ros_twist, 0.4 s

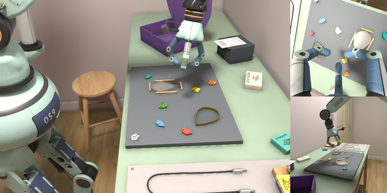R 486 187 136, -14 -30 -94, -8 95 -29, 37, tips 0 -31 135, 21 12 132, -21 12 132. Base. Camera 559 -568 570, -22 78 -59, 97 23 -6

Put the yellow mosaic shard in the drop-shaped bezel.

twist: {linear: {x: 0.074, y: 0.076, z: -0.123}, angular: {x: 0.37, y: -0.35, z: -0.92}}
gripper: {position: 0.036}
thumb: {thumb_x: 0.000, thumb_y: 0.007, thumb_z: 0.000}
index: {index_x: 0.000, index_y: 0.000, index_z: 0.000}
middle: {middle_x: 0.000, middle_y: 0.000, middle_z: 0.000}
cmd_vel: {linear: {x: 0.000, y: 0.000}, angular: {z: 0.000}}
